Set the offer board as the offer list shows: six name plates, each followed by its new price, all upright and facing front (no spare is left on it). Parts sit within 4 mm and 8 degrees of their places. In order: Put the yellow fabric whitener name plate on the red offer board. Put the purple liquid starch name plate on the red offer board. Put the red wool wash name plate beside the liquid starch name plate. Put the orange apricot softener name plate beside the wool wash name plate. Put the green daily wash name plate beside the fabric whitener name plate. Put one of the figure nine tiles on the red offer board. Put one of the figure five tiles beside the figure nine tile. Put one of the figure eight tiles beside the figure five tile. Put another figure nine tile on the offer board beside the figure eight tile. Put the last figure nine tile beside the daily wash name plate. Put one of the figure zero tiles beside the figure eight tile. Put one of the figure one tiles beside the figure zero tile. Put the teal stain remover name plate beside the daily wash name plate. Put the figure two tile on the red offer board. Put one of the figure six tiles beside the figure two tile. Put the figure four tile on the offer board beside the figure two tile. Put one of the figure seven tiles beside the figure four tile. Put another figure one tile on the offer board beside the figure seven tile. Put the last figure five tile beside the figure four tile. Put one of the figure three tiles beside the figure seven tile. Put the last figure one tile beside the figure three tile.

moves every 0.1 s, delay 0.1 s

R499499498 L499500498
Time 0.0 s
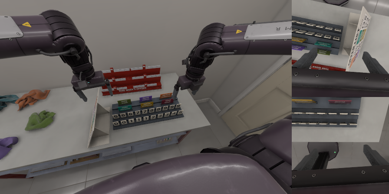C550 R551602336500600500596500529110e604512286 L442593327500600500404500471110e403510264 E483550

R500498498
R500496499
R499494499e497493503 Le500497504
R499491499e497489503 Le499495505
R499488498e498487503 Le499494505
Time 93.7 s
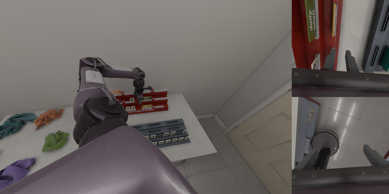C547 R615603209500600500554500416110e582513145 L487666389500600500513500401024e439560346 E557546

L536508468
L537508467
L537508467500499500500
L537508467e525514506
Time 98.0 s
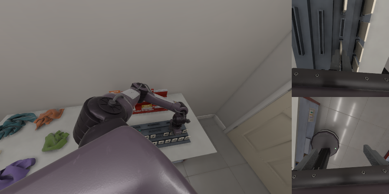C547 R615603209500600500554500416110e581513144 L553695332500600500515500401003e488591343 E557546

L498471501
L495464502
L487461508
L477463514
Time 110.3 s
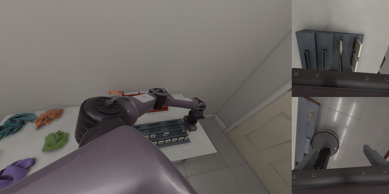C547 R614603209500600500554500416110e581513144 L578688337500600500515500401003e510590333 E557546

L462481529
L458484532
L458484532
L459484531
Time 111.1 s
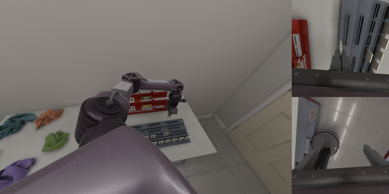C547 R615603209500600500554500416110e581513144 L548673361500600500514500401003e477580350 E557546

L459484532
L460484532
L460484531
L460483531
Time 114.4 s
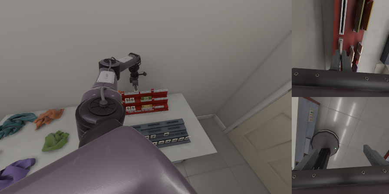C547 R615603209500600500554500416110e582513144 L477654419499600500512500401003e456563352 E557546

L499508498
L499506498
L500503498
hold
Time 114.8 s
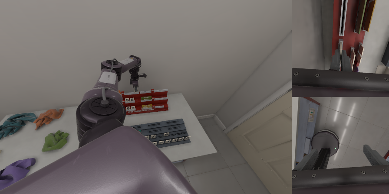C547 R615603209500600500554500416110e582513144 L477658419500600500512500401003e458565352 E557546

hold
L500499498500500500521
hold
hold
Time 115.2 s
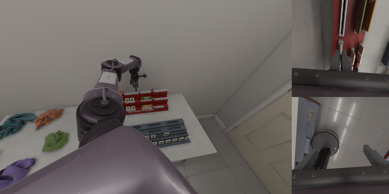C547 R615603209500600500554500416110e582513144 L477658420499600500512500401003e458565352 E557546

hold
hold
hold
L499497497
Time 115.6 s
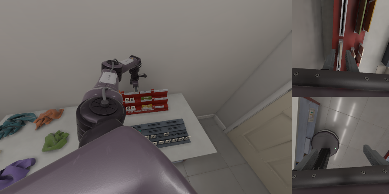C547 R615603209500600500554500416110e582513144 L477658420499600500512500401024e458565352 E557546

L499490497
L499482497
L499475491
L499474481
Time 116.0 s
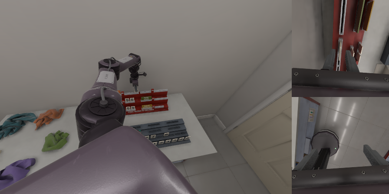C547 R615603209500600500554500416110e582513144 L477653419500600500512500401024e456563351 E557546

L499486469
L499500458
L499510452
L500515450499499499500
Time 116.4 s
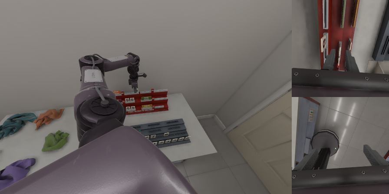C547 R615603209500600500554500416110e582513144 L477649405499600501512501401024e440557347 E557546

L500517450
L500517451
L500517451
L499517451e487496491
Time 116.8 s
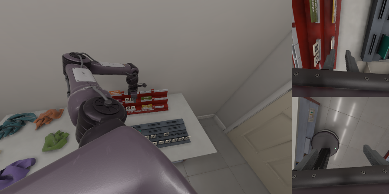C547 R615603209500600500554500416110e582513144 L477657383500600500513500401024e429552341 E557546

L499517451
L500516451
L498517451500499500500
L499517451
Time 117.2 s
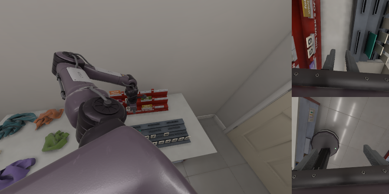C547 R615603209500600500554500416110e582513145 L476665362500600500513500401024e424549337 E557546

L499517451
L499517451
L499517452
L499517452
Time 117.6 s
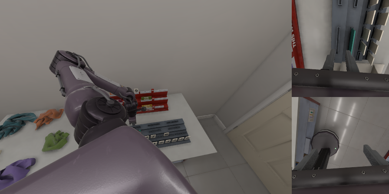C547 R615603209500600500554500416110e582513145 L476674340500600500514500401024e424549337 E557546

L499517451
L499517452500499500500
L499516456
L499514462
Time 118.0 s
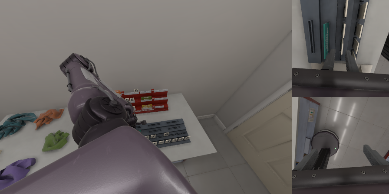C547 R615603209500600500554500416110e582513145 L476681319499600500515500401024e429553341 E557546

L499512471
L499511479
L499510488
L499508495
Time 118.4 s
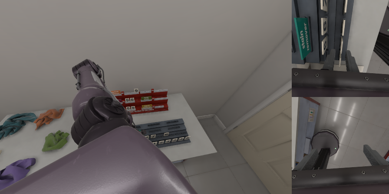C547 R615603209500600500554500416110e582513145 L475687308499600500515500401024e435561344 E557546

hold
L499501499
hold
hold
hold
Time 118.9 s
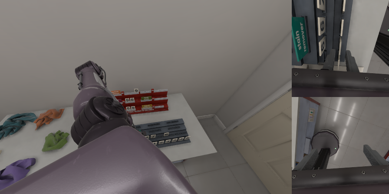C547 R615603209500600500554500416110e582513145 L475689307500600500515500401024e436563345 E557546

hold
hold
L499500501
hold
L499500500
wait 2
L500512499
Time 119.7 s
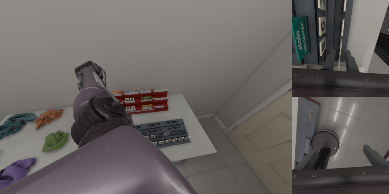C547 R615603209500600500554500416110e582513145 L475689308500600500515500401024e436563345 E557546

L501523499
L501523499
L500516500e514512504
L499508499e508505503
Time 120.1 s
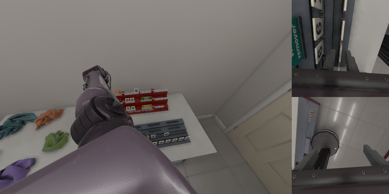C547 R615603209500600500554500416110e582513145 L475698308499600500515500401024e441569346 E557546

L500502499
hold
hold
L500499500500500500476
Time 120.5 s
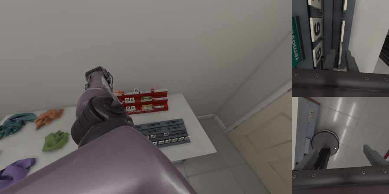C547 R615603209500600500554500416110e582513145 L476699308500600500515500401024e443570347 E557546

hold
hold
L499500499
hold
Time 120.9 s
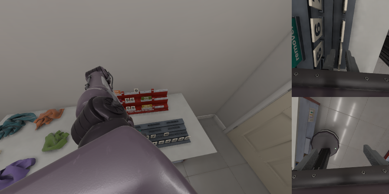C547 R615603209500600500554500416110e582513145 L476699308499600500515500401024e443570346 E557546

hold
L499498499
L499491499
L500483500
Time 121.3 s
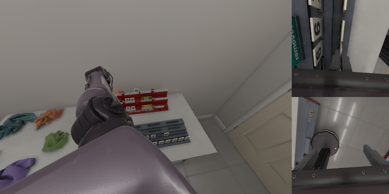C547 R615603209500600500554500416110e582513145 L475698308499600500515500401003e442570346 E557546

L500473501
L499465503
L497460510
L497459519
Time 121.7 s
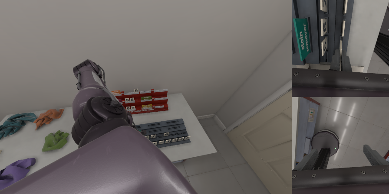C547 R615603209500600500554500416110e582513145 L476687308500600500515500401003e435561344 E557546

L496466531
L495475541
L494480547500500500500
L494481548e487489486
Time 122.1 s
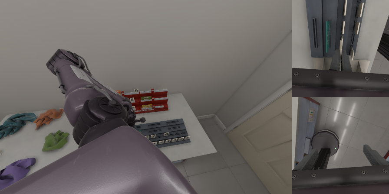C547 R615603209500600500554500416110e582513145 L474672322500600500515500401003e424548336 E557546

L494482547500501500500e490494489
L494482547e492496492
L494482547e496499496
L494482547
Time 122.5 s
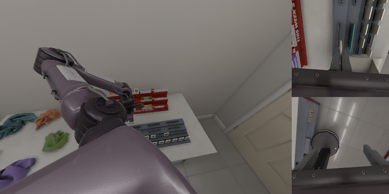C547 R615603209500600500554500416110e582513145 L472664343500600500514500401003e418544330 E557546

L495482546
L495481546
L495481547
L494482547501501500500
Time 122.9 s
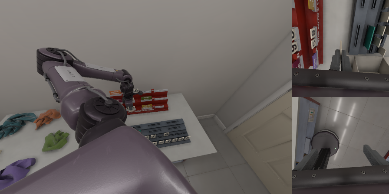C547 R615603209500600500554500416110e582513145 L470655367500600500514500401003e419544331 E557546

L494482546
L494481546
L495481546
L495481546
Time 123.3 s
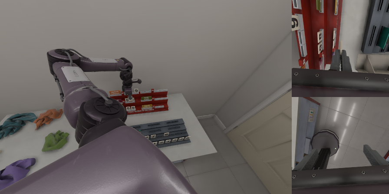C547 R615603209500600500554500416110e582513145 L468648386500600500513500401003e423547335 E557546

L495481547
L495483545
L496489533
L496494523
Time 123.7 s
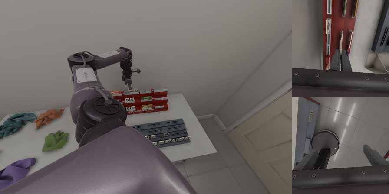C547 R615603209500600500554500416110e582513144 L466640407501600500513500401003e434553343 E557546

L497497518500501501500e523508512
L498501514e524503511
L499507511501500500500
L498512506
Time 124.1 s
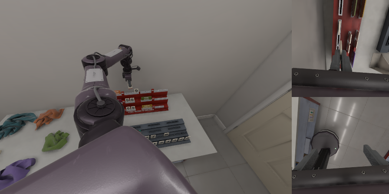C547 R615603209500600500554500416110e582513144 L465640417500600499512499401003e443557348 E557546

L498511502
L499506499
hold
hold
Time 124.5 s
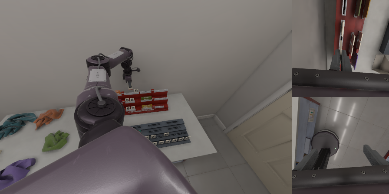C547 R615603209500600500554500416110e582513144 L464644418500600500513500401003e446558349 E557546

hold
L500499498
hold
hold
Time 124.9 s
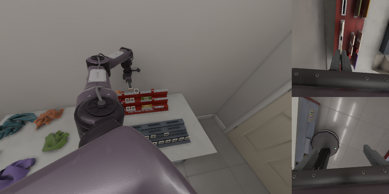C547 R615603209500600500554500416110e582513144 L464644419500600500513500401003e446558349 E557546

L500499497
hold
hold
hold
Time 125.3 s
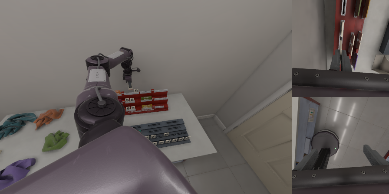C547 R615603209500600500554500416110e582513144 L464644418500600500513500401003e446558349 E557546

L502508498
L503517498
L502518498
L500514498
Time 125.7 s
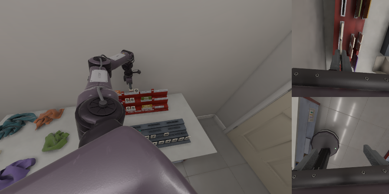C547 R615603209500600500554500416110e582513144 L465649418500600500513500401003e447560350 E557546

L500510498
L499508498
L499509498
L500509498
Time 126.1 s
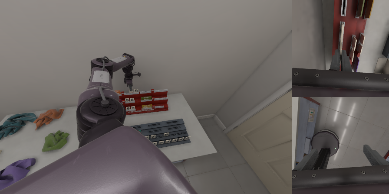C547 R615603209500600500554500416110e582513144 L465655418500600500513500401003e449562350 E557546

L500508498
L500506498
L500503498
hold
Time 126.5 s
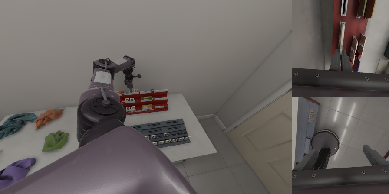C547 R615603209500600500554500416110e582513144 L465658418500600500513500401003e450563350 E557546

hold
hold
L500499498500500500521
hold
hold
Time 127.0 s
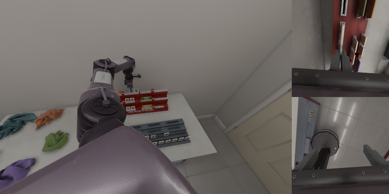C547 R615603209500600500554500416110e582513144 L465658418500600500513500401003e450563350 E557546

hold
hold
hold
L499497498
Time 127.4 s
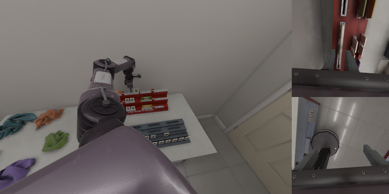C547 R615603209500600500554500416110e582513144 L465659418500600500513500401024e450563350 E557546

L499491498
L500483497
L502475491
L503474482
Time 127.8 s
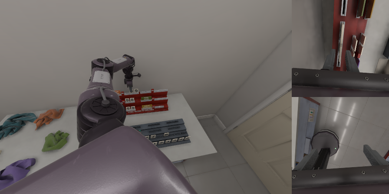C547 R615603209500600500554500416110e582513144 L465655418500600500513500401024e448562349 E557546

L506486468
L509501456
L510511451
L510516450
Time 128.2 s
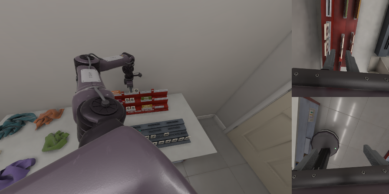C547 R615603209500600500554500416110e582513144 L468649405500600500513500401024e435555344 E557546

L510517451e483495489
L510517452e487499491
L511517453500499499500
L510517453
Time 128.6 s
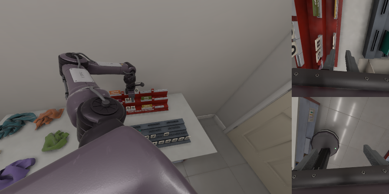C547 R615603209500600500554500416110e582513145 L473656384499600500513500401024e426551338 E557546

L508517452
L510517452
L510517452
L510516453499499500500
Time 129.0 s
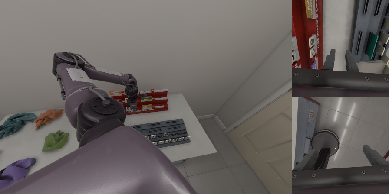C547 R615603209500600500554500416110e582513145 L477665364500600501513501401024e424550337 E557546

L510516453
L510517453
L509517453
L509517453
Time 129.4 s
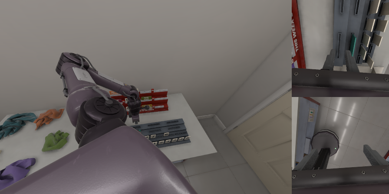C547 R615603209500600500554500416110e582513145 L481672345500600500514500401024e427552339 E557546

L510517453
L509517454
L508515458
L507514464500499500500
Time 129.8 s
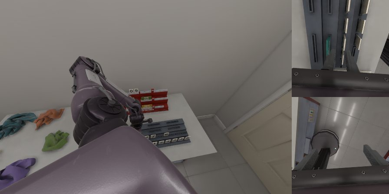C547 R615603209500600500554500416110e582513145 L486681322500600500514500401024e435559344 E557546

L505513474e521517508
L503512483
L502509491
L499507495
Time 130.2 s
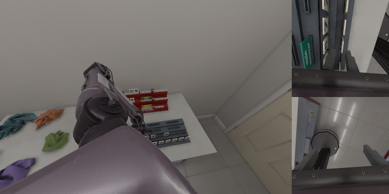C547 R615603209500600500554500416110e582513145 L488687311499600500515500401024e443567348 E557546

L499504499
hold
hold
hold
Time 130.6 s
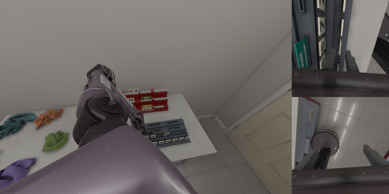C547 R615603209500600500554500416110e582513145 L489689310500600500515500401024e445568348 E557546

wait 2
L499499500
L498499501
hold
L499500499
hold
L500502499
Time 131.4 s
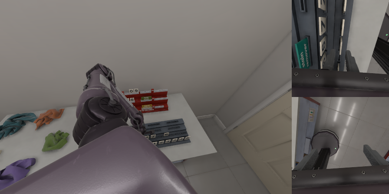C547 R615603209500600500554500416110e582513145 L488689310500600500515500401024e444568348 E557546

L500512499
L501522499
L501522499
L500517499
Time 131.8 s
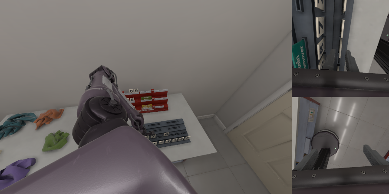C547 R615603209500600500554500416110e582513145 L489694310500600500515500401024e448571348 E557546

L499509499
hold
hold
hold
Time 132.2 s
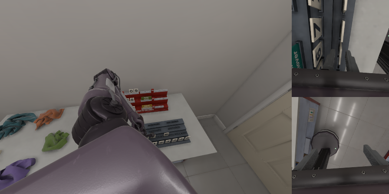C547 R615603209500600500554500416110e582513145 L489699309499600500515500401024e450574348 E557546

L500499500500500500476
hold
hold
L499500499
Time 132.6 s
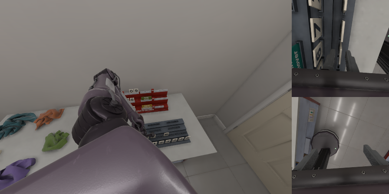C547 R615603209500600500554500416110e582513145 L489699310499600500515500401024e450574348 E557546

hold
hold
L499498499
L499491500
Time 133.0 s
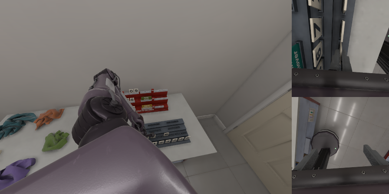C547 R615603209500600500554500416110e582513145 L489699310499600500515500401003e450574348 E557546

L499483500
L498474503
L497466507
L494460515
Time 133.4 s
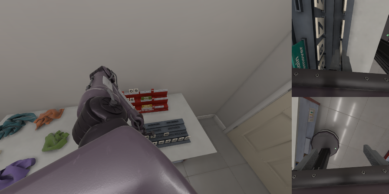C547 R615603209500600500554500416110e582513145 L489692310500600500515500401003e446570348 E557546

L491459523
L488464531500501500500
L486472538
L484478543
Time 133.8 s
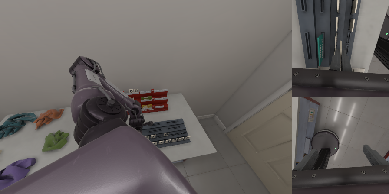C547 R615603209500600500554500416110e582513145 L486676318500600500515500401003e431556342 E557546

L484481545e478486482
L484482545e481491483
L484482545
L483482545
